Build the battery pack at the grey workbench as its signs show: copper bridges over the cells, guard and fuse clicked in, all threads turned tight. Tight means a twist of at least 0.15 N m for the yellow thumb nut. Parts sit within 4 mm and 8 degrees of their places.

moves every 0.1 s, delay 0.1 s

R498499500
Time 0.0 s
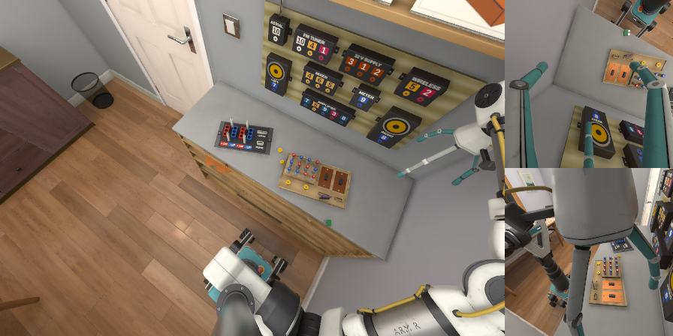C567 R637654314500600500423500564175t500404700i583548700m417548700e597599232

R497505498t500506500i495497500m505497500
R496516497t500512500i490494500m510494500
R495530495t500512500i490494500m510494500
R494543493t500511500i491495500m509495500e523517481
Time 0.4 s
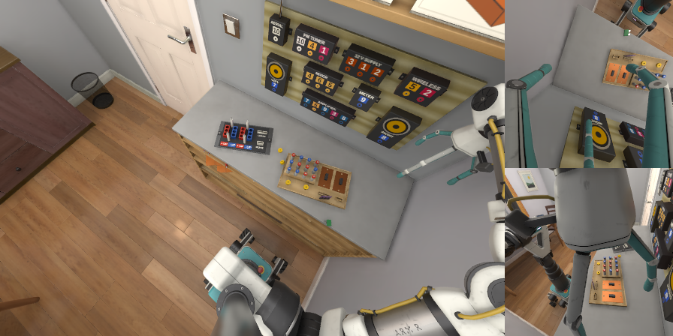C567 R637659314500600500423500564156t500416700i573542700m427542700e599600230

R494551492t500511500i490495500m510495500e524519479
R493554491t500511500i491495500m509495500e523520479
R493549492t500511500i491495500m509495500e517515486
R493541493t500511500i491494500m509494500e516517487
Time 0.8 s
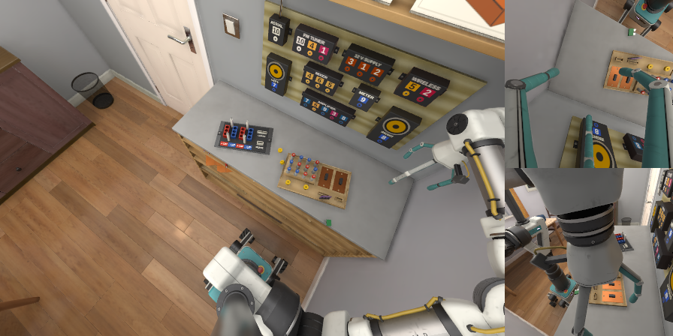C567 R635673312500600500423500564132t500429700i563536700m437536700e604603225

R494528495t500511500i491494500m509494500e513515491
R497517496t500511500i490494500m510494500
Rt500511500i490495500m510495500
Rt500511500i490495500m510495500
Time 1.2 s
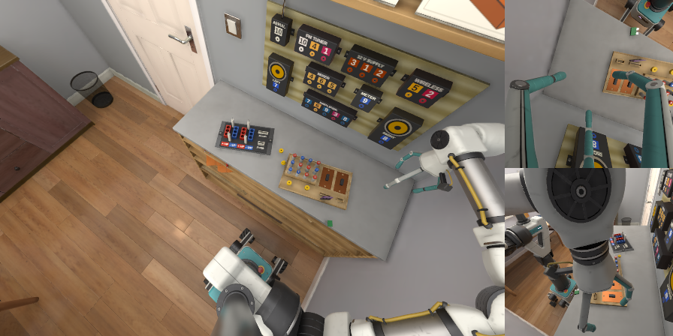C567 R636682310501600500423501563102t500444700i550529700m450529700e611607220

Rt500512500i490494500m510494500
Rt500512500i490494500m510494500
Rt500512500i490494500m510494500
Rt500512500i489494500m511494500
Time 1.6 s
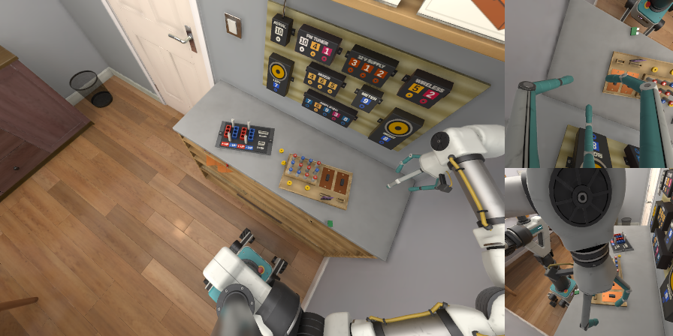C567 R636682309500600500423501563068t500462700i536521700m464521700e613608219

Rt500513500i489494500m511494500
Rt500513500i489494500m511494500
Rt500506500i489493500m511494500
Rt500505500i495497500m505497500
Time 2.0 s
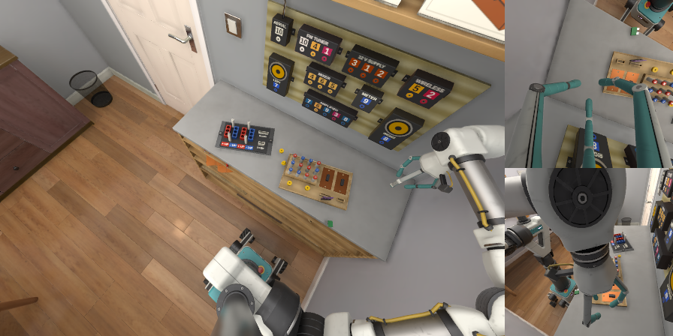C567 R637682309500600500423501563039t500477700i523514700m476514700e613608218

Ri496497500m504497500
Rt500510497i489494496m510494496e497498504
Rt500501500i498499500m502499500e491490507
R503499496e485482509
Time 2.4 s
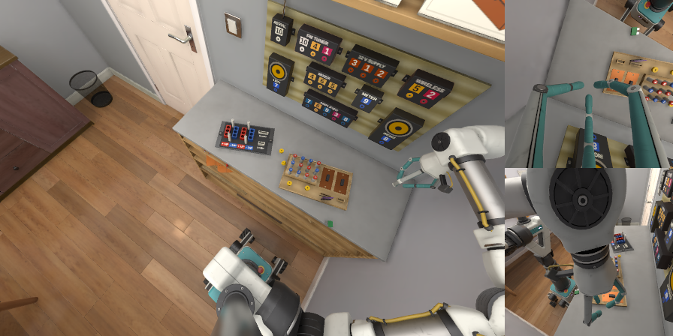C567 R636683308500600499423500564018t500484698i513508698m486508698e612608218

Re480477512
Re479478514
hold
Re490492509
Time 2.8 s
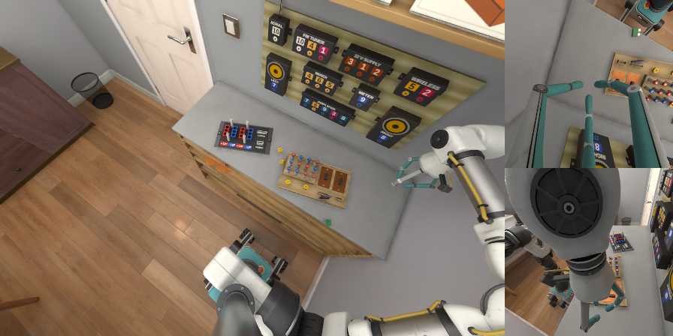C567 R635683310499600500423499564027t500480700i517510700m483510700e603600224

hold
hold
hold
hold
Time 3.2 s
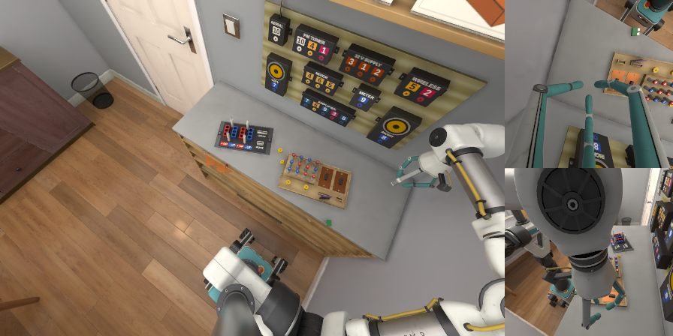C567 R634683310500600500423500564027t500480700i517510700m483510700e601599224

B500501501
B500508504
B500521508
B500535513
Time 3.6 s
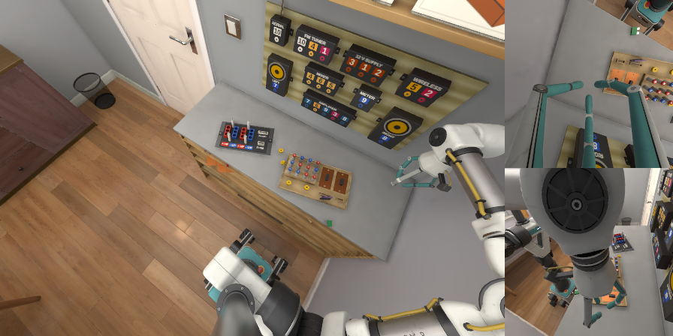C567 R633683311499600500423499564027t500480700i517510700m483510700e600599225

B499547519
B499555523
B499561525
B499563526
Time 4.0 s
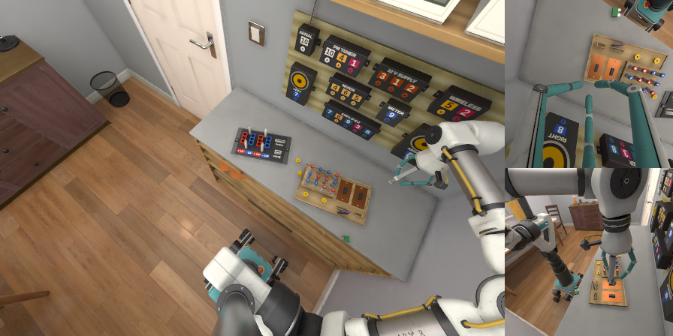C567 R631683313500600500423500564027t500480700i517510700m483510700e600598225

B499562526
B499558525
B499552522
B499544519
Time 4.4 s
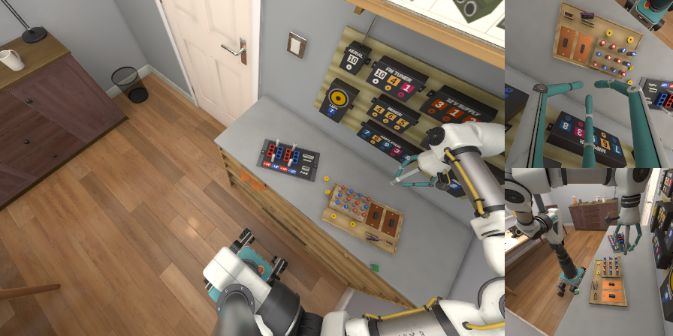C567 R635682310500600499423500564027t500480700i517510700m483510700e602599224

B499534515
B500522509
hold
hold
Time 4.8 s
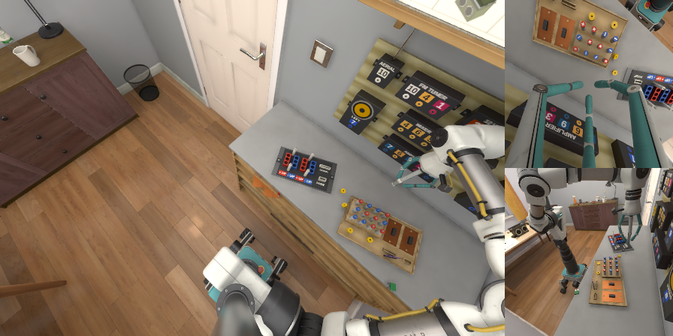C567 R637682308500600499423501564027t500480700i517510700m483510700e605599221

hold
hold
hold
hold
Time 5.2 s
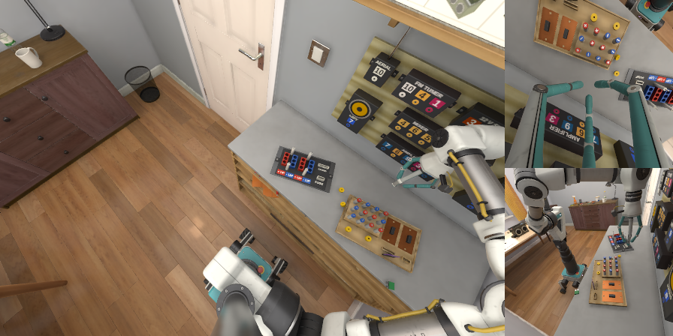C567 R635683310499600500423499564027t500480700i517510700m483510700e601599224

hold
hold
hold
hold
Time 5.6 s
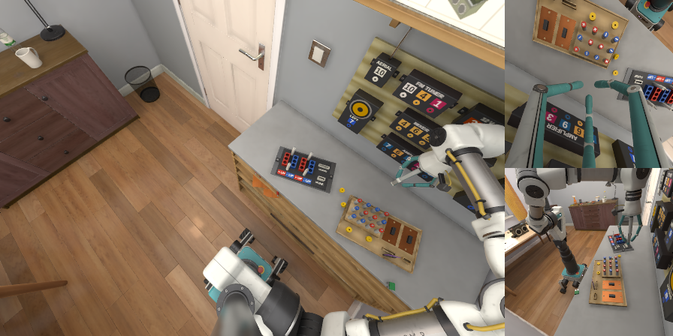C567 R634683310500600500423500564027t500480700i517510700m483510700e601599224

hold
R498500500
R498500500e502500503
Re502497503
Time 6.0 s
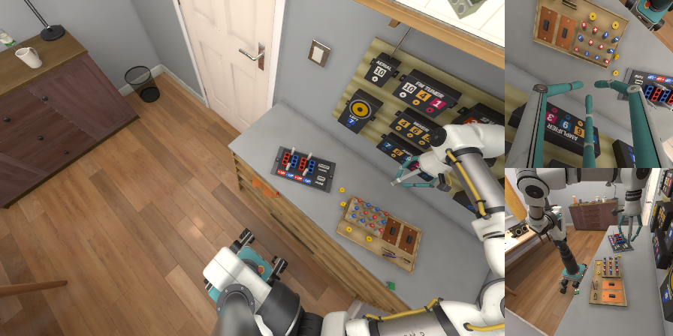C567 R634683310500600500423500564027t500480700i517510700m483510700e601599225

Re501494504
Re501492504
Re501490505
Re502489505
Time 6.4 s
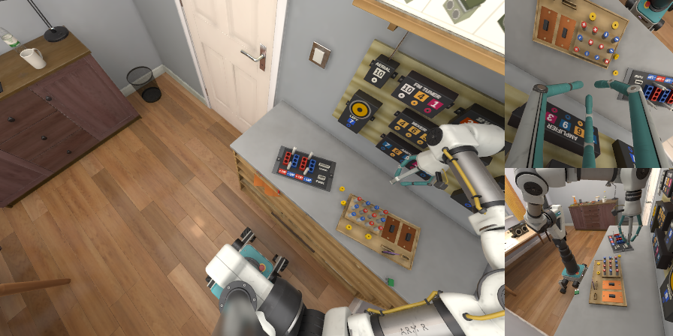C567 R637688314500600500423500564027t500480700i517510700m483510700e604601229

Re502488505
Re503488505
Re502487505
Re502487505
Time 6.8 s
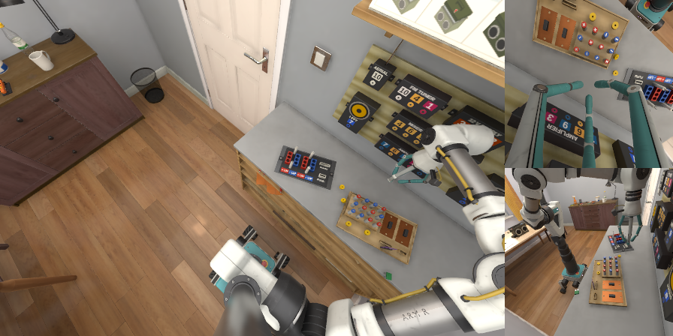C567 R642697319500600500423500564027t500480700i517510700m483510700e608605235

Re502487505
Re502487505
Re503489504
R498498499
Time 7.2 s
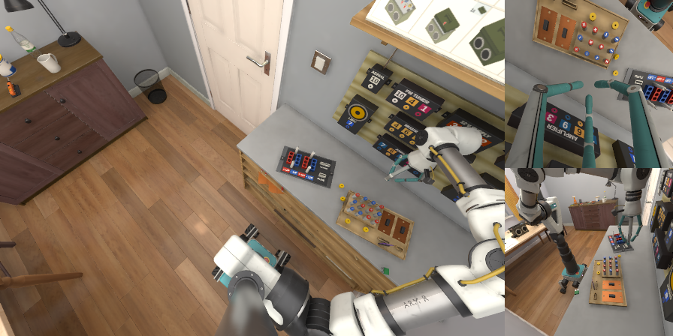C567 R645705323500600500423500564027t500480700i517510700m483510700e612608241

Re502495503
hold
R499498500
hold
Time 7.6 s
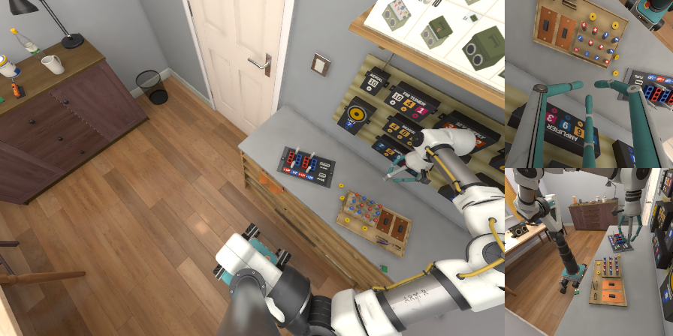C567 R646708324500600500423500564027t500480700i517510700m483510700e613609242

hold
R493507498500502500500e506506497
R488518496500504500500e512513493
R480533492500507500500e519521488
R475543491500510500500e525532485
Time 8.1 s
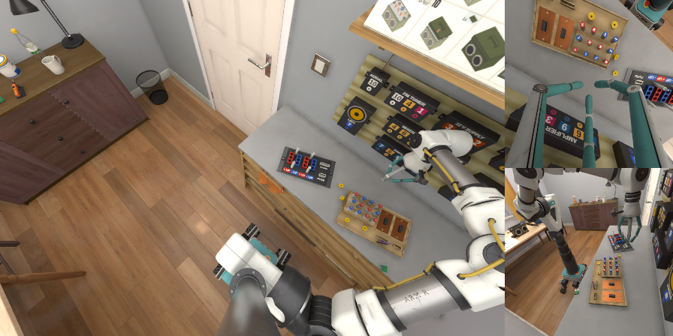C567 R644712324500600500424500566027t500480700i517510700m483510700e616612240

R471551490500511500500e528540482
R469554489501512500500e529546481
R470554489501512500500e526548484
R471551489501511500500e522546486
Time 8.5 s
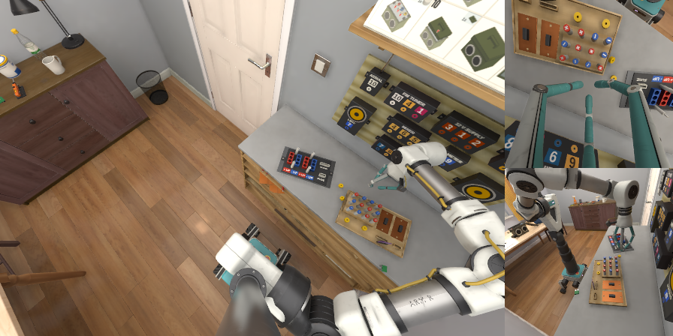C567 R637726321500600499432500573027t500480700i517510700m483510700e622621236

R475543491501510500500e517541490
R479533493500508500500e511530494
R486521496e506519498
R492510498e503510499
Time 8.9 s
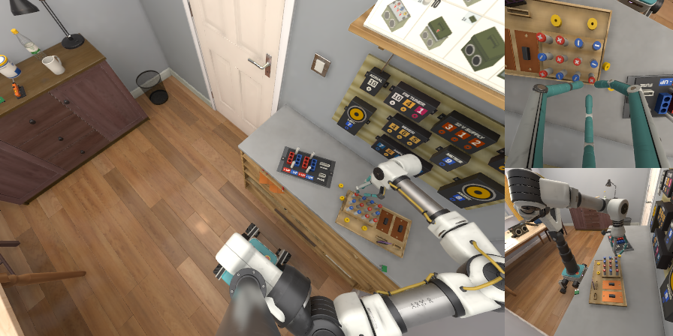C567 R629741318500600500440500580027t500480700i517510700m483510700e627633233

hold
R498500499
hold
hold
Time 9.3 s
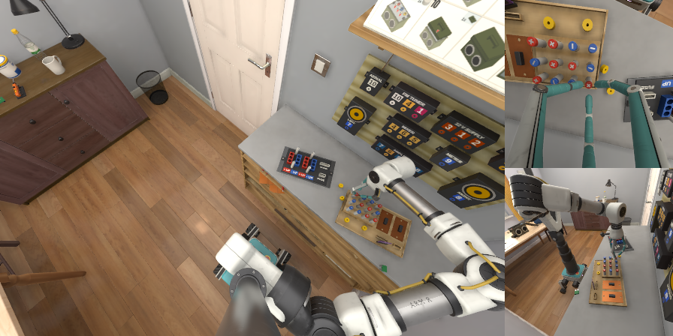C567 R627744318500600500442500581027t500480700i517510700m483510700e628635233

hold
hold
R498498500
R497497500
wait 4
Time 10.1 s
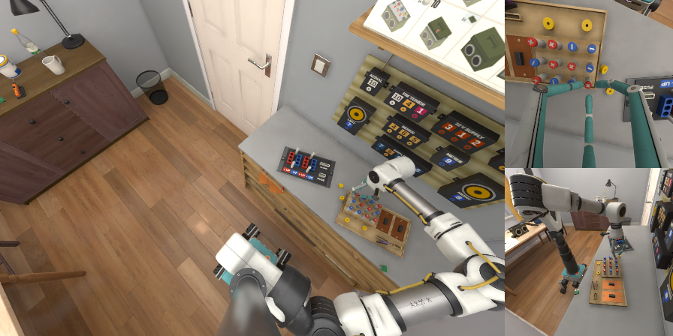C567 R627743318500600500442500581027t500480700i517510700m483510700e628635233

R500507499
R501515499501500499500
R501521499
R500520500
R499513500
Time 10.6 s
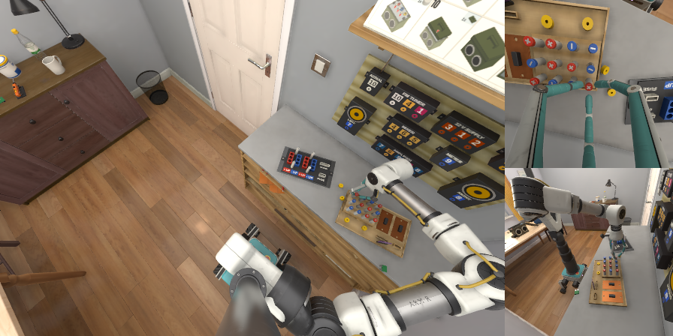C567 R628748318500600500442500581027t500480700i517510700m483510700e629638234

hold
R498501500500500500500
Rt500504500i497498500m503498500
R498499500t500506500i495497500m505497500
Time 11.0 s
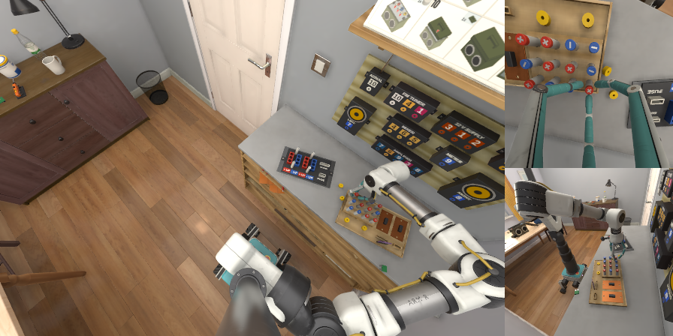C567 R628751318500600500442500581027t500480700i517510700m483510700e629639234

Rt500506500i495497500m505497500
Rt500506500i495497500m505497500
Rt500506500i495497500m505497500
Rt500503498i496498498m504498498
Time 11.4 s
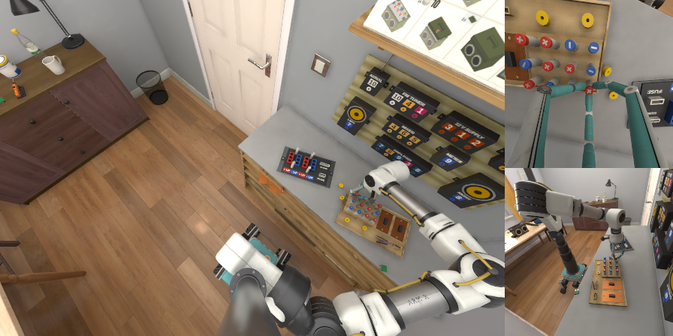C567 R628751318500600500442500581015t500487700i512507700m488507700e629639234

Rt500508496i489494495m510494495
Rt500513494i483490492m517490492
Rt500514495i482489492m518489492
hold
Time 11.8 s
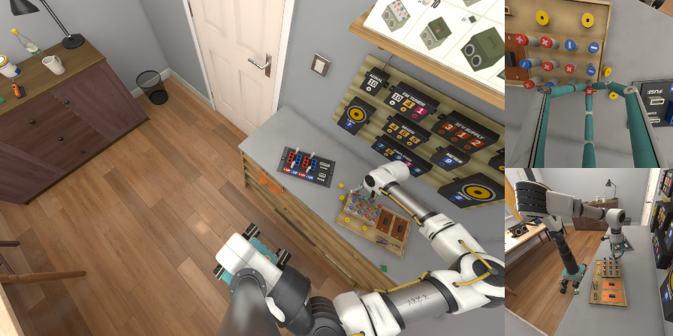C567 R628751318500600500442500581012t500489699i511507699m489507699e629639234

hold
R499493500
R499486500
R499477500
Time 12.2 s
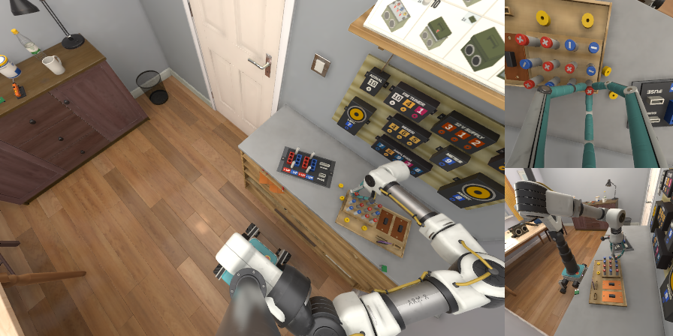C567 R628750318500600500442500581012t500489699i511507699m489507699e629639234

R498468499e498485494
R498455499e497479492
R495445502e495475493
R482445511e492476503
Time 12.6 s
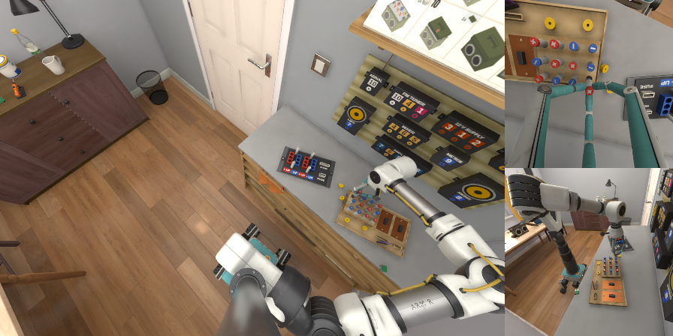C567 R628738318500600501442500581012t500489699i511507699m489507699e628633231

R466454523e488480518
R451469534e484485532
R443481540e480489543
R439490543e478493546
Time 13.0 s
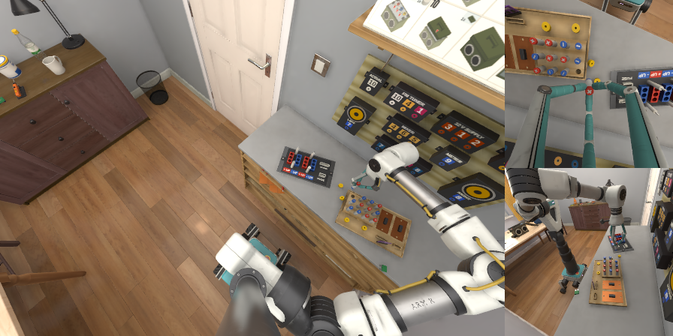C567 R618727325500600500442500581012t500489699i511507699m489507699e625627236

R438493544500500501500e476497548
R437495544e474499547
R437496544e471500548
R437496544e469502547
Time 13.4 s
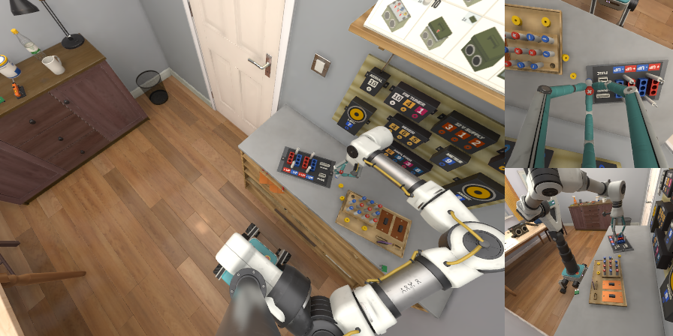C567 R599725339500600500442500581012t500489699i511507699m489507699e617625251

R437496544501500501500e466503547
R437496544e464505545
R437496543e461507545
R437496544e458510545
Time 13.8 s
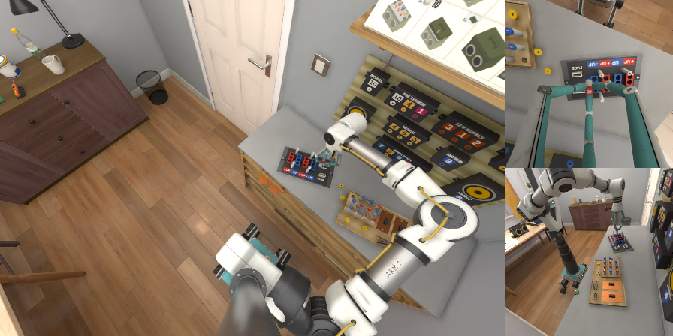C567 R580724353499600500442499581012t500489699i511507699m489507699e607625266

R437498543e454511544
R437502543e451514543
R440510541e450519541
R454526532501500501500
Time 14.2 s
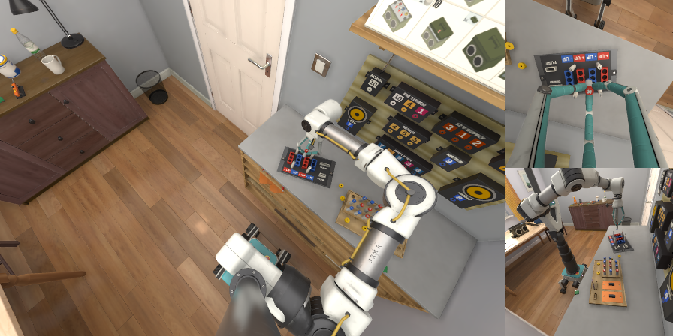C567 R559724368499600500442499581012t500489699i511507699m489507699e589629283

R470543520
R485548510
R493543503e494526511
R497528501
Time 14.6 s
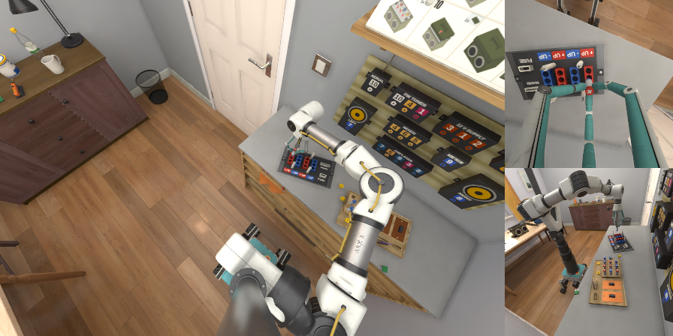C567 R552738373498600500442498581012t500489699i511507699m489507699e583639289

hold
hold
hold
hold
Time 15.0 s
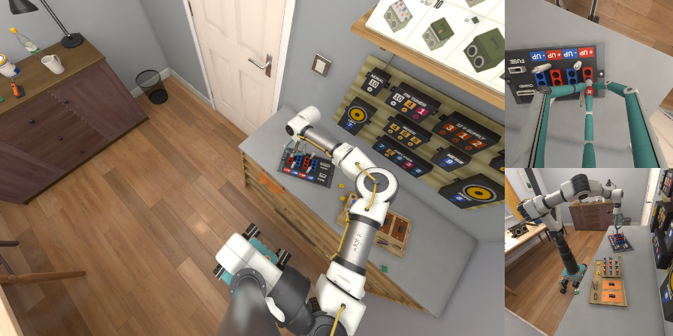C567 R552741373498600501442498581012t500489699i511507699m489507699e583640290

hold
R500503499502500499500t500512496i482488492
R500506499503500499500
R500509499
R499510499
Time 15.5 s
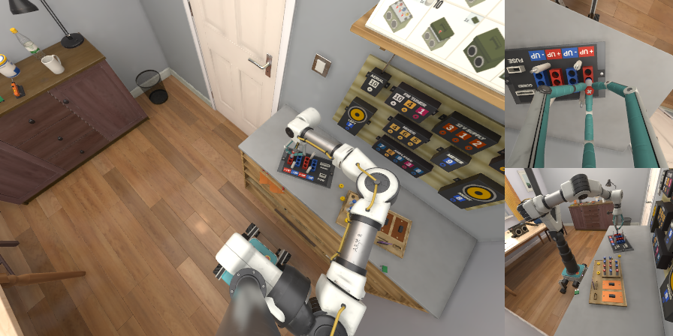C567 R552743373499600503442497581012t500488699i511506699m489507699e584640289

R499511499501500500500
R499512500
R499512500
R498511500
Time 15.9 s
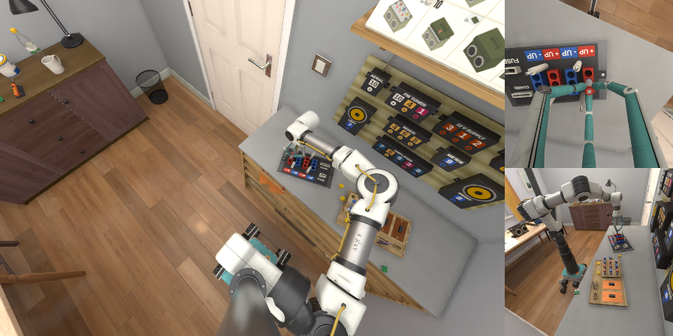C567 R552747373498600504442496581012t500488699i511506699m489507699e584643289

R498508500
R499505499
hold
R499501499
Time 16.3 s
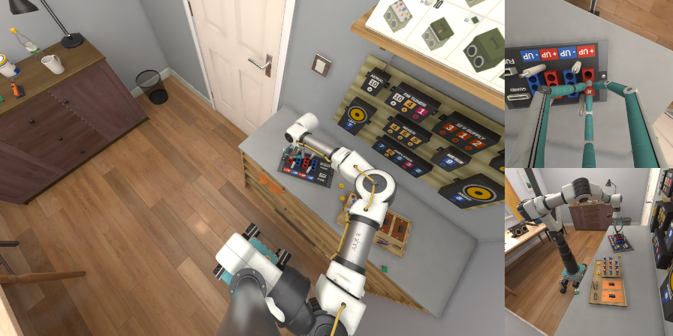C567 R552749373498600504442496581012t500488699i511506699m489507699e584644290

hold
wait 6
R499500500t500506498i491494496m509494496
Rt500499500i500500501m500500501
Ri501500500m499500500
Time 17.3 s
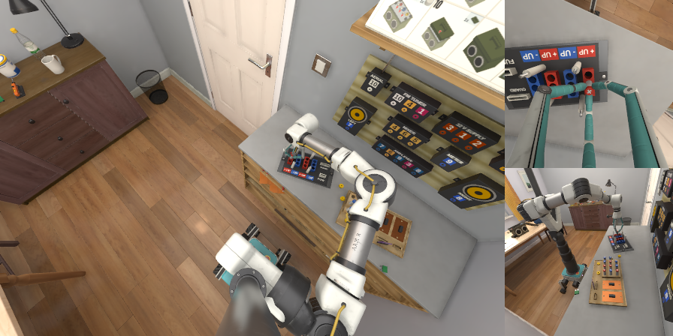C567 R552750373498600504442496581013t500488699i511507699m489507699e585644290

Rt500499500i501501500m499501500
Rt500498500i501501499m499501499
Rt500497500i502501500m498501500
Ri503501500m497501500
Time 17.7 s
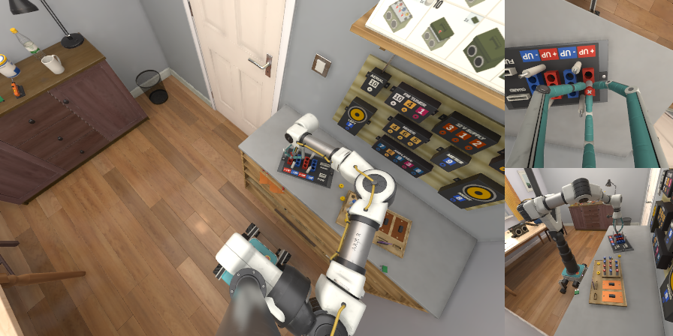C567 R552750373498600504442496581017t500485699i513508699m487508699e585644290

Rt500498500m498501500
R498492499
R498479499t500499500e500488497
R503465495500498500500t500497500i502501500m498501500e505480494
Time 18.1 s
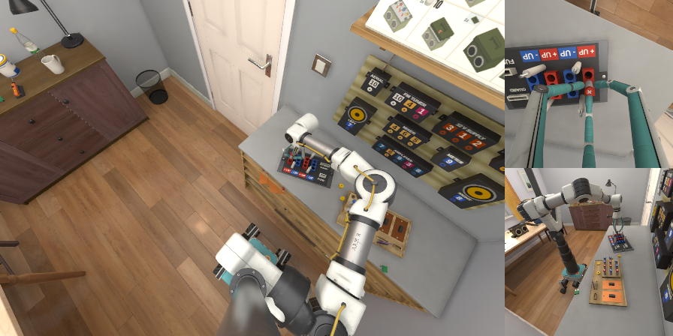C567 R552748373498600504442496581023t500483699i516509700m485509699e585643289

R511455487500495500500e515472485
R523457475500491500500i501501500e528471476
R537469462499488499500e538474468
R547483453499486499500e546481461
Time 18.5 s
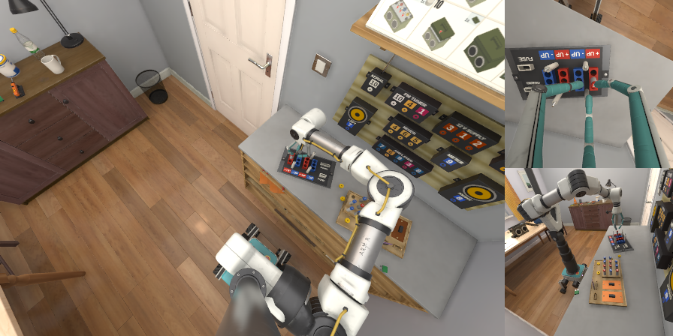C567 R557737369498600504437496578027t500480699i517510700m483510699e589636285

R551494447499485499500e549487456
R553499446499484499500e548491453
R553501445499484499500e546494450
R553501445499484499500e544496447
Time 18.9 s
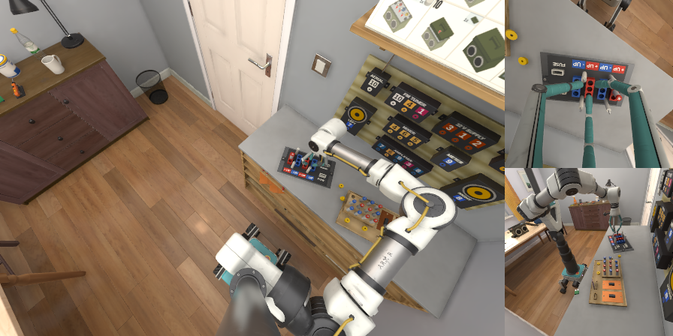C567 R575735351499600503424497565027t500480699i517510700m483510699e607629268

R553501445499484499500e541499446
R553501445499485499500e538500444
R553501445499485499500e535503443
R552501445499485499500e531503442
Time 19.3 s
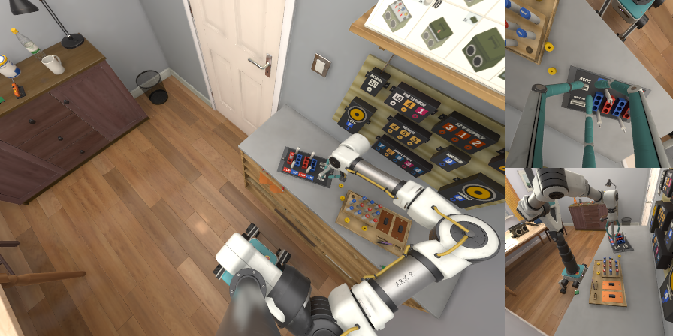C567 R590735336499600503415498553027t500480699i517510700m483510699e617629255

R552502445499484499500e528505441
R553502445499484499500e524505441
R553501446499484499500
R553501446498484499500
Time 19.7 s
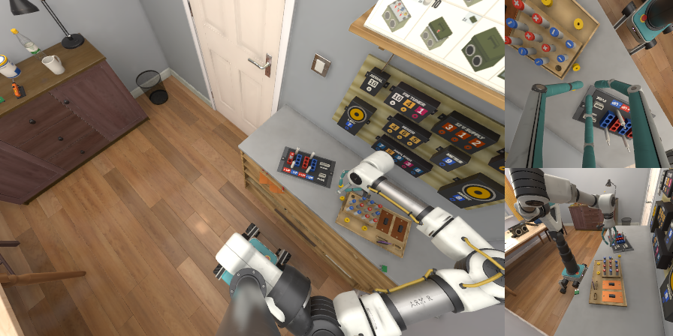C567 R609736317500600502406499535027t500480699i517510700m483510699e627630231

R553502445498484499500
R552504446499485499500
R551507448499485499500e512526440
R543512455499486499500e508524452
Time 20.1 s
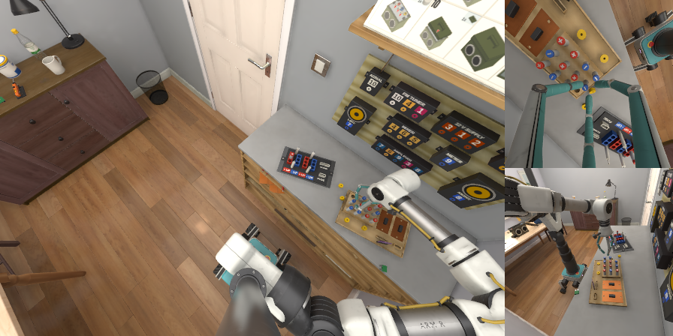C567 R625737300500600501402499519027t500480699i517510700m483510699e632635212

R533518465499489499500
R521518478499492499500
R510512489
hold
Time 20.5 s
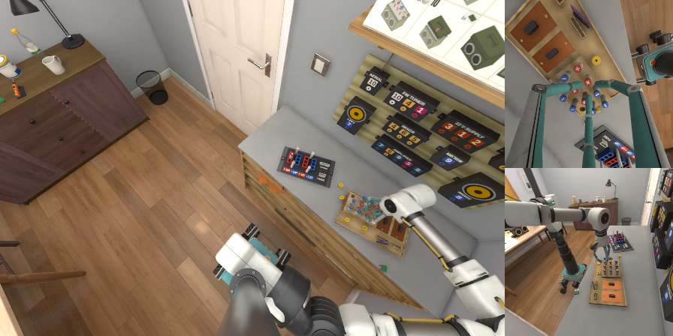C567 R634742291500600500400500509027t500480699i517510700m483510699e633640204

hold
R499500499
hold
hold
R498507500
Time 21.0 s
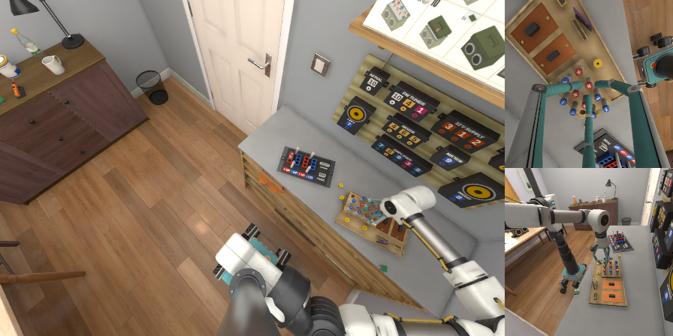C567 R634743291500600500400500508027t500480699i517510700m483510699e633640204

R498516501
R498521501
R498521501
R499513501e502511501
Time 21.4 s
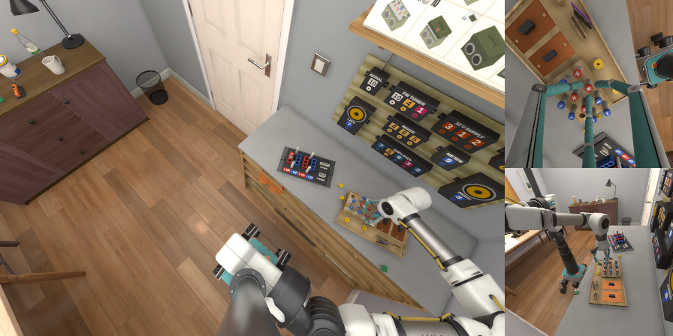C567 R634748291500600500400500508027t500480699i517510700m483510699e633642205

R498507500e502511498
Re501506497
Rt500502500i497498500m502499500
Rt500504500i495497500m504497500
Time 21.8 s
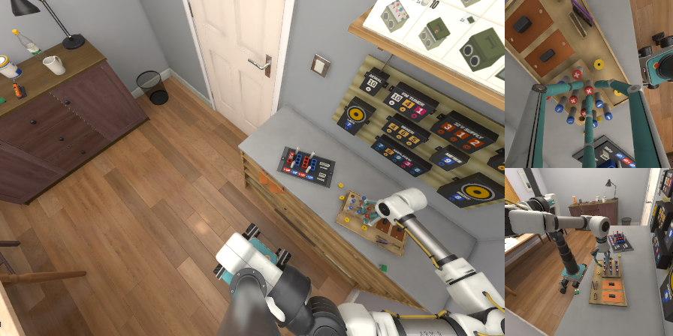C567 R635752291500600500400500508026t500481699i517510700m483510699e634646205

hold
Rt500504500i495497500m504498500
Rt500504500i495497500m504498500
Rt500504500i495497500m504498500
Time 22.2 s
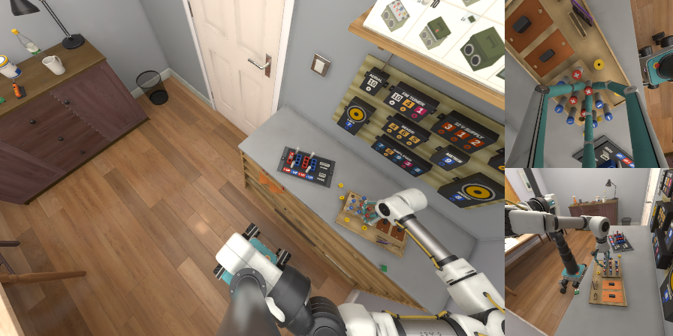C567 R634751291500600500400500508016t500485699i511507700m487507699e634645205

Rt500501500i496498499m503498499
Rt500506497i490494495m510494496
Rt500512495i484491492m516491493
Rt500513495i483490492m517491492
hold
